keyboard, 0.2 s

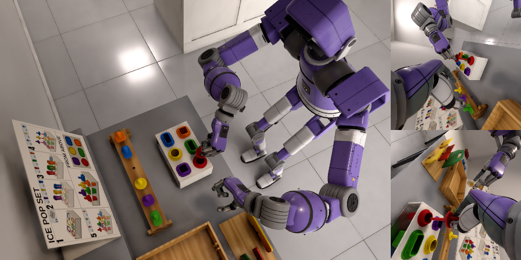R 61 1035 432, -64 76 -12, 19 0 -98, 2, tips 15 34 124, 16 59 125, 7 44 63, -10 42 56. L 104 992 252, -60 79 -14, 22 0 -97, 32, tips 15 -14 124, 15 -80 126, 7 -43 74, -10 -40 66. Base. Camera 1234, 3 90 44, 100 -3 0

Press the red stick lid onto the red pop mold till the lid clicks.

R> x2
